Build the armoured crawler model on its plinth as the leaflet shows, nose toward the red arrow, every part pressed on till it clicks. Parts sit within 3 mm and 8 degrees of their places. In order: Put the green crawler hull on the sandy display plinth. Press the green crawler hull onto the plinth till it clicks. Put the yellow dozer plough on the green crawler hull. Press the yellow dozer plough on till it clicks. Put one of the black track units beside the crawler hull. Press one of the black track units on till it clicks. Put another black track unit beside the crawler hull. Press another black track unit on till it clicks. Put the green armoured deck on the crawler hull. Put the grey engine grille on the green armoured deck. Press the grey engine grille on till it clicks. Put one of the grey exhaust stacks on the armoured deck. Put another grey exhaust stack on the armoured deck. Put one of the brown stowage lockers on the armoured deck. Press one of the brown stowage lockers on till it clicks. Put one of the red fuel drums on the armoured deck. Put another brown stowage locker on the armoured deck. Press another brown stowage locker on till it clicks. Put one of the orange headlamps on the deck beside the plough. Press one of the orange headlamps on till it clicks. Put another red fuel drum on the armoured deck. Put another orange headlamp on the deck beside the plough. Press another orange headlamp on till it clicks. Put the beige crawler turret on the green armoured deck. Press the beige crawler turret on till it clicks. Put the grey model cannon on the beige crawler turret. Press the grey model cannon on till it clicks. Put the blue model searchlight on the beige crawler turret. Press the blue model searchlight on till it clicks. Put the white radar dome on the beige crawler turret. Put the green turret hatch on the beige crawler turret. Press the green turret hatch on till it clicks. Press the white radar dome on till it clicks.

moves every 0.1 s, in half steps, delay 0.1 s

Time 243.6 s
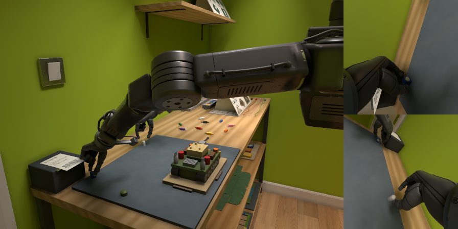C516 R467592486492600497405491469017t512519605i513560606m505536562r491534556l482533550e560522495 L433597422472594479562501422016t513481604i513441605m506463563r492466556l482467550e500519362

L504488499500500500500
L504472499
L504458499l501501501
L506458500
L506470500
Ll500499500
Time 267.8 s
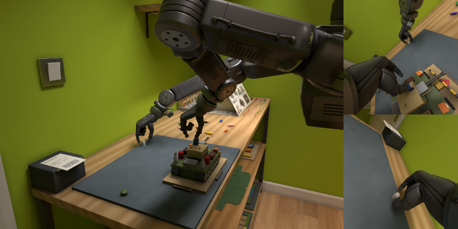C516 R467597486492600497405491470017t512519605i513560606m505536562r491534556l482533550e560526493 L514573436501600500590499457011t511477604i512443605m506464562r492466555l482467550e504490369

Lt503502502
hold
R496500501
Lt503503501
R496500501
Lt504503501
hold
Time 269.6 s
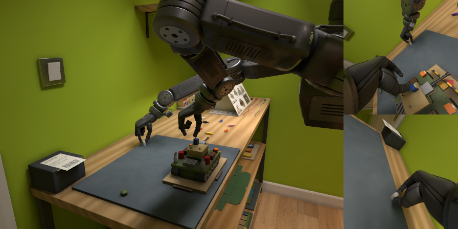C516 R466597486492600497405491470003t512526605i513547606m505536562r491534555l482533550e560527493 L511571434500600500590500456012t513478604i512443605m506464562r492466555l482467550e504488366

R514488483500502500500t502515495i503486494m500500497 L405500423500516500500e498552348
R525474465500504500500t501515495i502485494m500500497r500500498l501500498e509452529 L393504414500518500500e507574341
R546450433503508501500i501484494r500500498e511398534 L391522413501518502500e517584354
R567432408501510502500t502515495m500500497r500500498l501500498e499342503 L393538414501518502500e523576380
R573434412498510501500r500500498l500500498e488330468 L415542428501514502500e524560415
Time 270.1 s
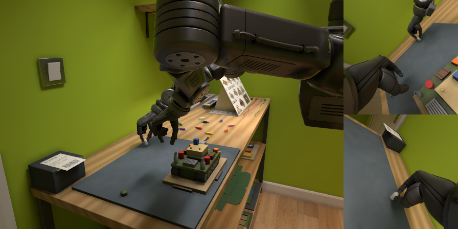C516 R470593480491600499404491473000t513532603i514541604m505537557r492534552l483533546e561519497 L491573419501600500584499446012t513478604i512443605m506464562r492466555l482467550e505497339

R566450431i502490495m500500497r500500498e492368461 L437538446499510503500e517546447
R555464449499506496500t500496502i499503502m500500505r500500504l500500503e508432491 L456532461499508503500e511536469
R545470457499506496500t500500502i499502501m500500507r500500505l500500505e521480527 L464532473
R542472460t500502502r500500505e528502544 L468530477501506502500
R537470459498504501500t500505500i500499500l500500502e525508538 L469528476
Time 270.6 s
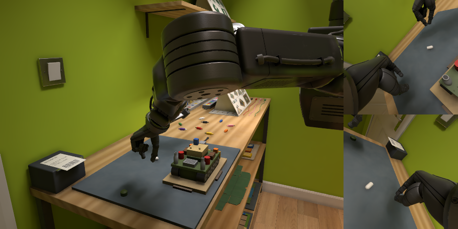C516 R480583467492600498403492478000t512531605i514542605m505536561r492534554l482533549e561496495 L479580409500600500580500440012t513478604i512443605m506464562r492466555l482467550e509506326

R539468452500504500500t501503499i500499500e524512536 L465532469500506500500
R531472459500504500500t501505498i501497499 L471524475
Rt501506498i501494498m500500498r500500498l500500499
Ri501495498m500500497l500500498
R506500500t501505499r500500497
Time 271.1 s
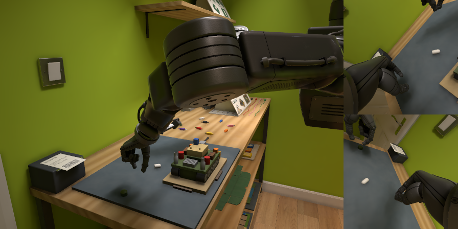C516 R486578459492600498402492481000t512533605i515541605m505537561r492534555l482533549e566497501 L473585404501600500578499437012t513478604i512443605m506464562r492466555l482467550e509508324

Rt501504499i500498499m500500498l501500498
Rt501503499i500501500m501500500r500501499l501500500
Rm500500501r500501501
Rm500500502r500500502l500500501
Rl500500501
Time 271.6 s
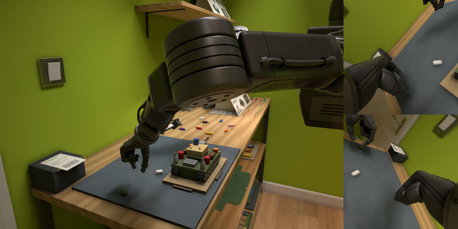C516 R486578459492600498402492481000t512531605i515540605m506537560r492534553l482533548e566497502 L473585405500600500578500437012t513478604i512443605m506464562r492466555l482467550e509508324

hold
hold
hold
hold
Rt500504499
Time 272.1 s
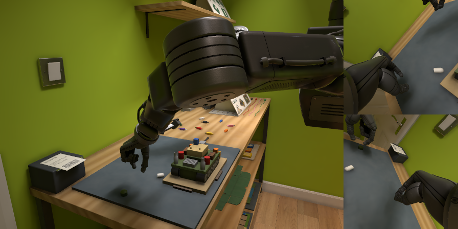C516 R486578459492600498402492480000t512531605i515540605m505537561r492534554l482533549e566497502 L473585405500600500578500437012t513478604i512443605m506464562r492466555l482467550e509508324

hold
hold
hold
Rt501503499
hold
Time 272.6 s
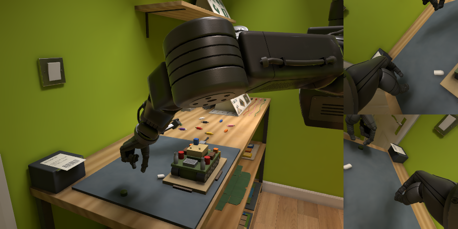C516 R486578459492600498402492480000t512531605i515540605m505537560r492534554l482533549e566497502 L473585405500600500578500437012t513478604i512443605m506464562r492466555l482467550e509508324

hold
Rt500504499
Rr500500499
Rm500500499
hold
hold
hold
hold
hold
hold
Rt501503499
hold
hold
Rt500504499
Rl500500499
hold
hold
hold
hold
hold
Rt501503499
hold
hold
hold
Rt500504499
hold
Rm500500499r500501499
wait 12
Rt501503499
hold
hold
Ri501500500
hold
Rt500504498
hold
Ri500500499l500500499
Rt501504499i500499499m500500499r500500499 L505498503500504500500t499501500i500498500
L511498507502512499500e500510500
Ri500500499m500500499l500501499 L520500517505528494500t500501500e500508500
Rm500500499r500500499 L535504531509550489500e497506505
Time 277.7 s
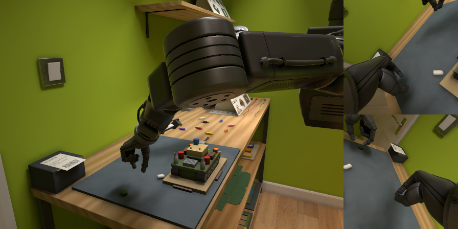C516 R486578459492600498402492480000t512531604i516539604m505537558r492534552l482533547e566497502 L473585405501600500577499436014t512479604i512442605m506464562r492466555l482467550e510508324

L547514544512572486500e491506518
L553530555514584483500e482522531
L549540556514582483500e480542542
L540542548510568486500
Ri500501500 L530532537509548489500
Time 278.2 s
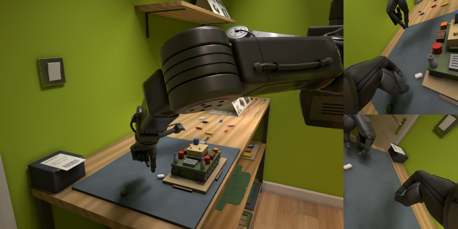C516 R486578459492600498402492481000t512531604i516539604m505537558r492534551l482534546e566498502 L482590413512599503541498409014t513480604i512442605m506463562r492466555l482467550e508512328

Ri500501500 L521520521506528494500
L514508510503514497500
Rt500504498
hold
hold
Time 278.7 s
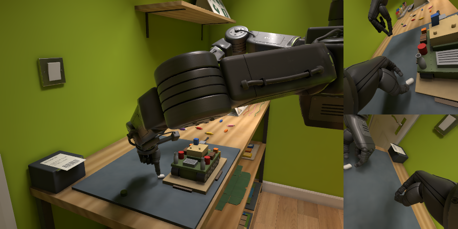C516 R486578459492600498402492480000t512531604i516540604m505537558r492534551l482534546e566497502 L486594417517598504520500402014t513480604i512442605m506463562r492466555l482467550e506518331

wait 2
L502500499
L502502499t500495499i501504499r500500499
L504508499t500499500i500501500r500500501
L504514501t500496500i500503500r500500499
L506516500t501492498i501507498m500500498r500500498l500500498
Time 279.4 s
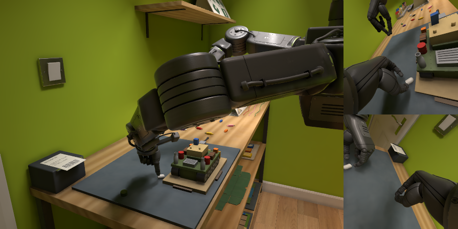C516 R486578459492600498402492480000t512531603i516540604m505537558r492534551l482534546e566497502 L486595417517598504520500402011t513477604i513443605m506463562r492466555l482467550e506518332

L507518502t500502500i500499500m500500501r500501500l501500500
L507516502r500500501l500500501
L507516502l500500501
L504510501
L504506501
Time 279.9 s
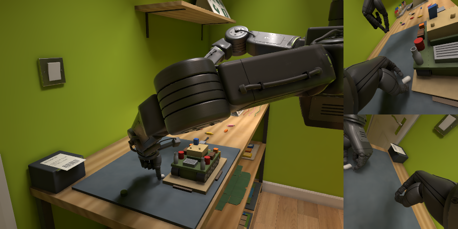C516 R486578459492600498402492480000t512531603i516540604m505537558r492534551l482534546e566497502 L486599418517598504519500402013t513479604i513443605m506464563r492466555l482467550e506520332

hold
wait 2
Lt500498501i500501501
Lt500496501i500503501
Lt500496500i500504500
Ri500501499 Lt500495500i500506500
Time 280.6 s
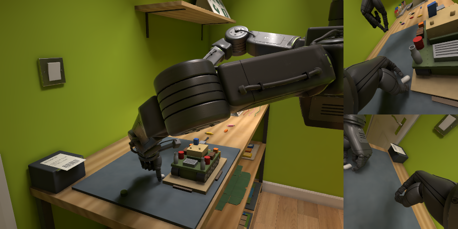C516 R486578459492600498402492480000t512531603i516540604m505537558r492534551l482534546e566497502 L486600418517598504519500402012t513478605i513443606m506463563r492466556l482467550e506521333

Lt500495500i500506500
Lt500495500i501505500
Lt500495500i501506500
Lt500496499i501505499m500500499
Rt500503499 Lt501491497i502510496m500500498r500500498l500500499
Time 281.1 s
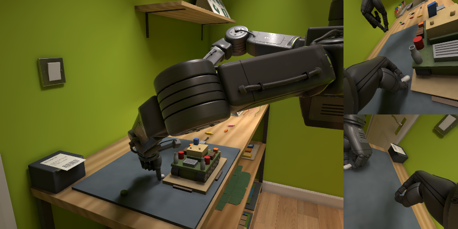C516 R486578459492600498402492480000t512531603i516540604m505537558r492534551l482534546e566497502 L486599418517598504519500402003t513472605i513449606m506463563r492466556l482467550e506521333

L502500499t501486494i502515493m500500497l501500498
Ri500501500 Lt502484494i502515494r500500497
Lm500500497l501500498
Lr500500498l501500498
Lm500500497r500500498
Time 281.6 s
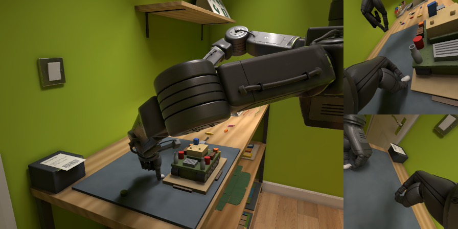C516 R486578459492600498402492480000t511531603i516540604m505537558r492534551l482534546e566497502 L486600417517598504519500402002t513472604i513451605m506463560r492466553l483467548e506521333

Lr500500498l500500498
Ri500501500
Lm500500497r500500498l500500498
hold
L503498501
Ri500501500 L492492500m500499498r500499498l500499499
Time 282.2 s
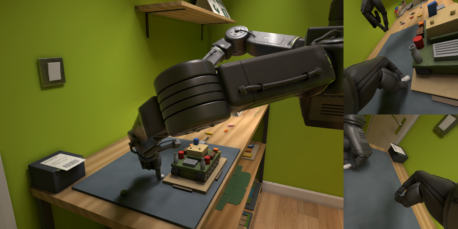C516 R486578459492600498402492480000t511531603i516539604m505537558r492534551l482534546e566497502 L486600417517598504520500402002t513472604i513451605m506463555r492467549l482467545e506521333

L479484498
Rt501504499 L453478496
Ri500501500 L431474492
L413482491
L409492491r499499499l500499499e492518534
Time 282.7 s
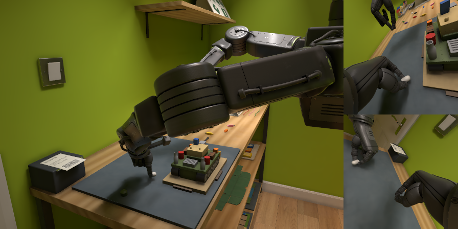C516 R486578459492600498402492480000t512531604i516539604m505537558r492534551l482534546e566497502 L478597417517598503519500402002t513472604i513451605m506462553r492466548l482466544e506521333

L424506492e491522538
L446512494e490520537
L470516497
L487514498
L497512499
